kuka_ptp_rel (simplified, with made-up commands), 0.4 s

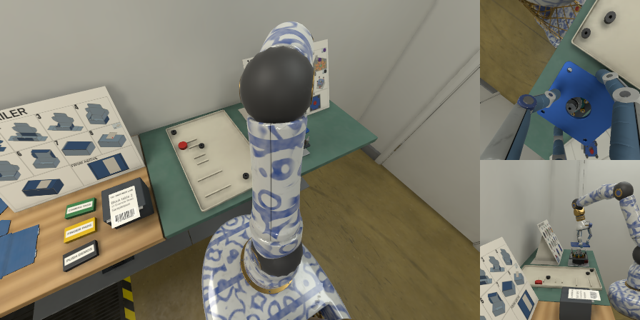R joints 1 17 -43 96 1 81 -48, 346 -254 156, -25 -1 -97, 97 7 -25, 88, tips 0 -8 147, 62 34 149, -69 36 146. Torso joints 447. Base. Camera 7 117 613, 54 -27 -80, -45 -89 0

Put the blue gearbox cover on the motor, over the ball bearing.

PTP_REL {A1 5.50, A2 5.38, A3 -0.07, A4 -2.51, A5 3.70, A6 -1.64, A7 -2.40}
GRIP(73.3)
